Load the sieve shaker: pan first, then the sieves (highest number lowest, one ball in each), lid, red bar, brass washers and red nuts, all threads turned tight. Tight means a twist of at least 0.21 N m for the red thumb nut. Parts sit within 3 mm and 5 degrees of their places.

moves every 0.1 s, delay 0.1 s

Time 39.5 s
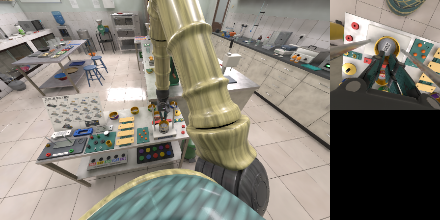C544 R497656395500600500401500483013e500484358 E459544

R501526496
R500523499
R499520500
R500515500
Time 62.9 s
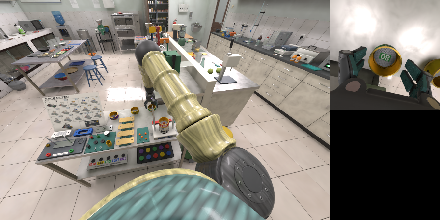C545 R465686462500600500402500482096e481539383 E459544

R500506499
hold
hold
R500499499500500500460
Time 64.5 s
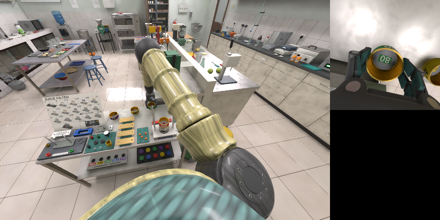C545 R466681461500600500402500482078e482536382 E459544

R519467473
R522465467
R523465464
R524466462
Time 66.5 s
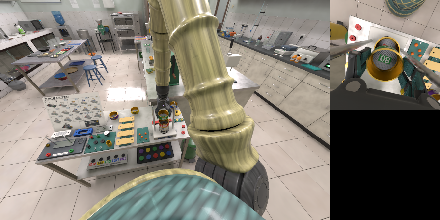C544 R496647396500600500402500482078e501478351 E459544

hold
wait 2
R501501496
R501503491
R501506489
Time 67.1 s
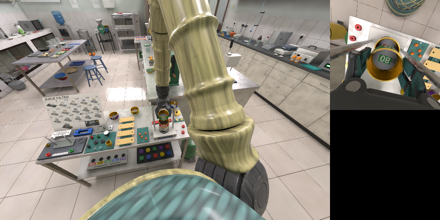C544 R497647396500600500402500482078e501478351 E459544

R501507490
R501507493
R501505495
R500504498
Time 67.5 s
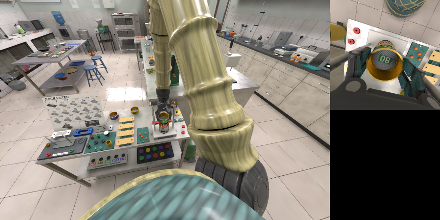C544 R497650392500600500402500482078e501479352 E459544

R500503499
R500503500
R500502500
R500502500
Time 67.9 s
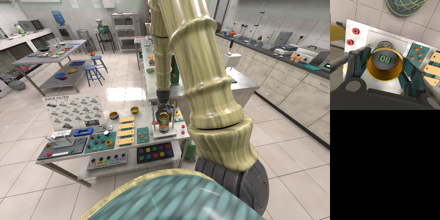C544 R497652391500600500402500482078e501480354 E459544

R500502499
R499503499
R500503499
R500502500
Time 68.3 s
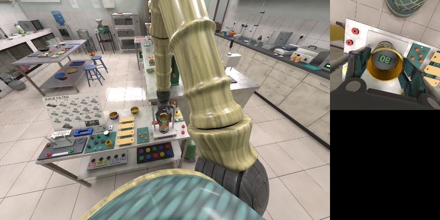C544 R497653391500600500402500482078e501481355 E459544

hold
hold
R500500499500500500500
hold
hold
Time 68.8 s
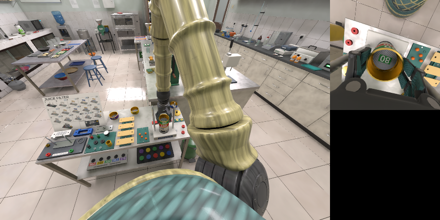C544 R497654391500600500402500482078e502481355 E459544

R500500500
hold
R500500500500500500510
R500500500500500500508
hold
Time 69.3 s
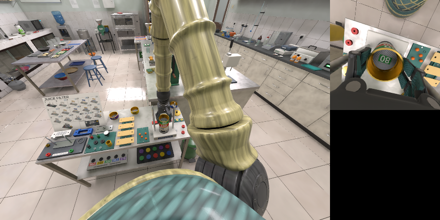C544 R497654391500600500402500482082e502481355 E459544

hold
hold
R499494499
R499488499
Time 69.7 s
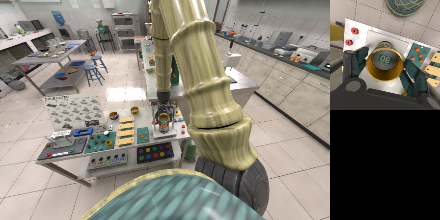C544 R497654391500600500402500482088e502481356 E459544

R500481499
R501477498500500500481
R503479489500499500500
R505484477500498500472
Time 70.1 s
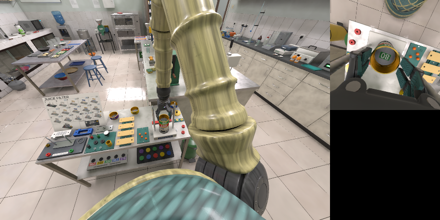C544 R498645391500600500402500482069e502476350 E459544

R504490468500497500500
R500494464500496500472
R492501463500494500500
R485507464499494500500
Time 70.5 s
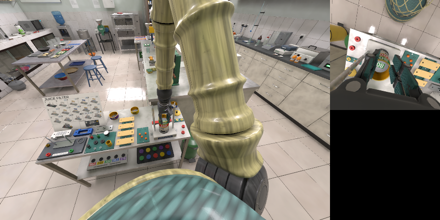C544 R498642377500600501403500477029e504470342 E459544

R477513469499493500500
R472517474500492500500
R467522481500491500500
R465526487499491500500
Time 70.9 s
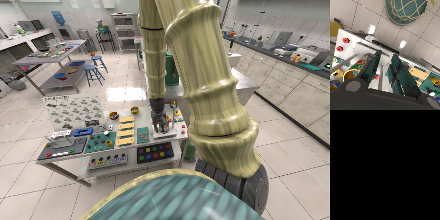C544 R488648364500600501406500466028e497472341 E459544

R464530495499491500500
R465532503500490501500
R467532511500490501500
R470532518500491501500
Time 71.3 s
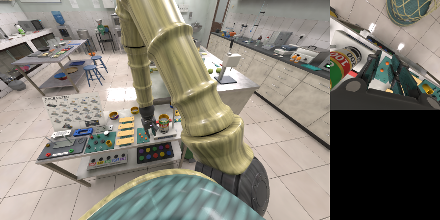C544 R473661363501600500412501453028e482483346 E459544

R474532525500491501500
R478531530500491501500
R483527532500492501500
R488523531501493500500
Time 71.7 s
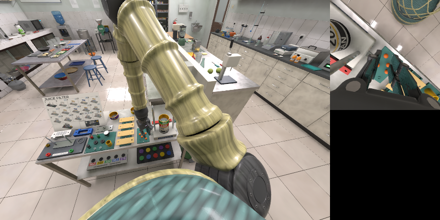C544 R462675374500600499419500442028e473497354 E459544

R492519527501494500500
R495514522501496500500
R498508513500498501500
hold
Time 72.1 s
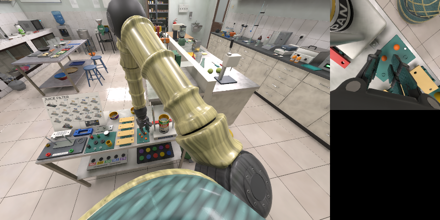C544 R459682385501600500423500436028e471507361 E459544

hold
hold
hold
hold
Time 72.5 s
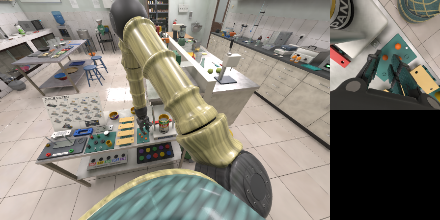C544 R459682386500600500423500436028e473508363 E459544

hold
R500505499
R499511499
R499514499
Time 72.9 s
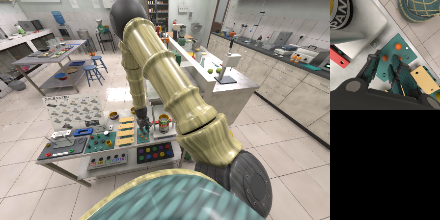C544 R459684386500600500423500436028e472508363 E459544

R499513500
R500509499
R500505499
hold
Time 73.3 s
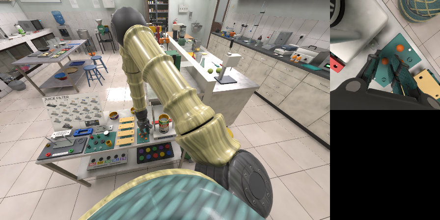C544 R458689385500600500423500436028e471513365 E459544

hold
R500500500501500500472
hold
hold
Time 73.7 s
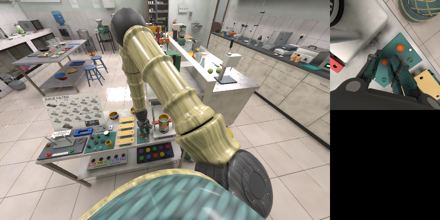C544 R458689385500600501423500436023e470514365 E459544

hold
R500499500
R500495499
R500490499
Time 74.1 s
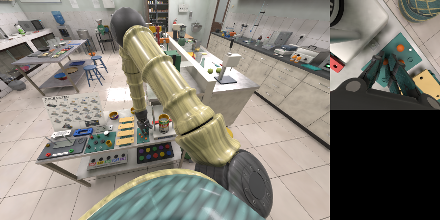C544 R458689385500600501423500436014e470514365 E459544

R500482499
R500476498
R502472489499503500500
R505471478499505499500
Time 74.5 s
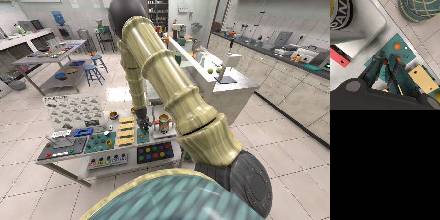C544 R458681385500600501423500436014e472507362 E459544

R509469470500508499500
R513468466500509500500
R519467466500511500500
R525467470499512500500
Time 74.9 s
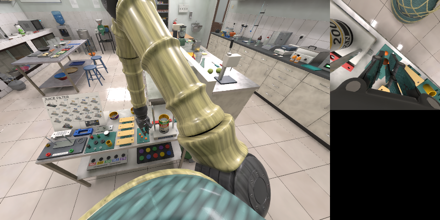C544 R463667372500600501416500446014e475494352 E459544

R532467477499512500500
R537467485499512499500
R541468496499511499500
R543468505500511500500
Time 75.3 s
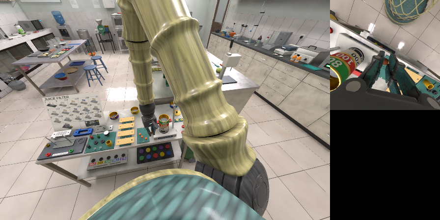C544 R477653363500600500408500462014e485479343 E459544

R542471514500510500500e533476487
R540473522500509499500e526480487
R532476530500508499500e519487491
R523481535500506499500e512493496
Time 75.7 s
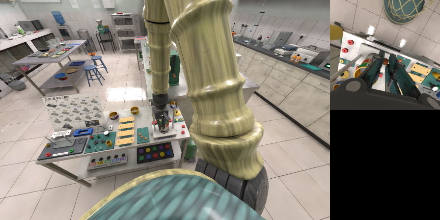C544 R495641370499600500403499475014e501468338 E459544

R513490539500505499500e503501503
R504499540500503499500e497509511
R496511535500502499500e491516520
R491521528e490521526
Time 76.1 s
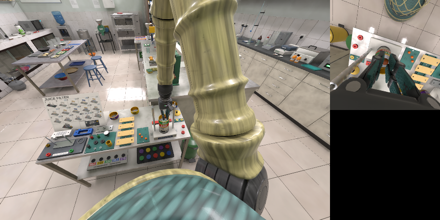C544 R499638386500600499402500481014e504468339 E459544

R493526516501501500500
R498526505
R501523500
R500520499
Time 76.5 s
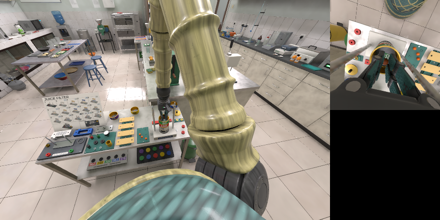C544 R498649391500600500402500483014e501477350 E459544

R499515499
R499510500
R500506499
R500503499
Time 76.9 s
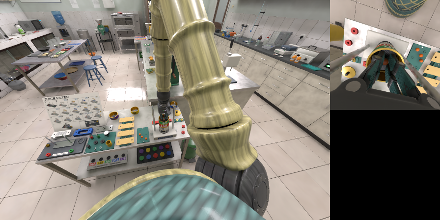C544 R498655391500600500402500483014e501482356 E459544

R500501500
hold
hold
R500500500
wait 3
R500500500500500500510
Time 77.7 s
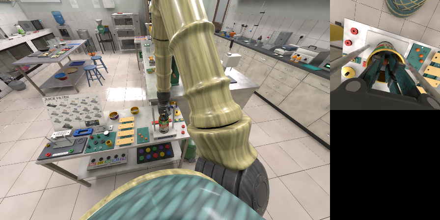C544 R498655391500600500402500483014e501482356 E459544

R500500500500500500508
hold
hold
R499497499
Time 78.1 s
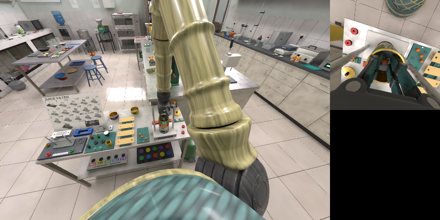C544 R498655391500600500402500483022e502482356 E459544

R499493500
R500487500
R500480499
R500476499
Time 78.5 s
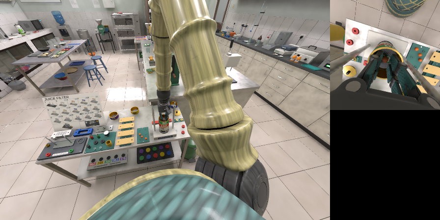C544 R498651391500600500402500483022e502480354 E459544

R500474500
R499477503
R496482513
R492489524
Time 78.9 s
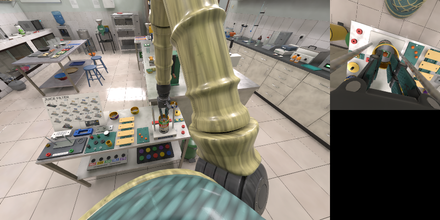C544 R497641393500600500402500483022e502473346 E459544

R487494532
R482499535
R477503535
R473507534
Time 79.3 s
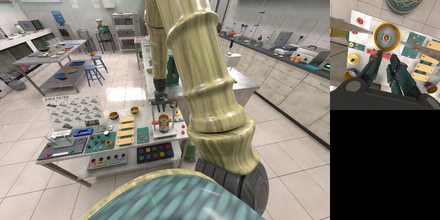C544 R491639406500600500402500483022e499475347 E459544

R469510532
R465512530501500500500
R462514526
R458516521
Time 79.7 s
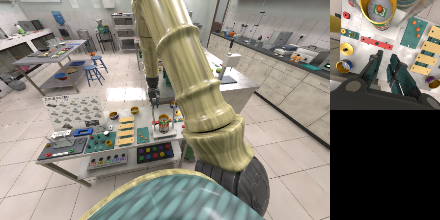C544 R477643420500600500402500482022e489485353 E459544

R455517517
R453518513e467528503
R451519510
R450520507
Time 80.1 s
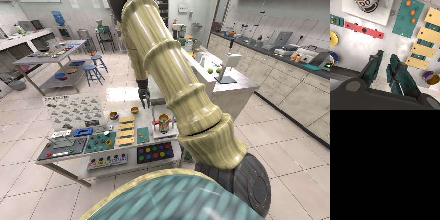C544 R458651427500600500402500482022e476496356 E459544

R449520506
R448520505
R448520504
R448520503501500500518
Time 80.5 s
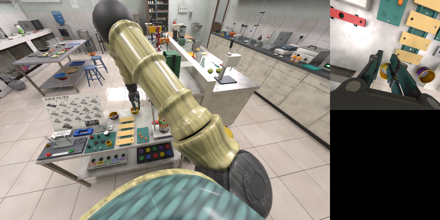C544 R435659430500600500402500482022e463509356 E459544

R449519503
R448519503501500500537
R448520504
R449520504500500501523
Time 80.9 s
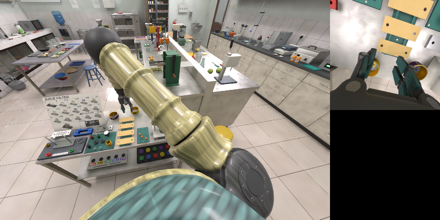C544 R413668431501600500402501482058e450524354 E459544

R449519505
R450519506501500501525
R451519505
R456516505
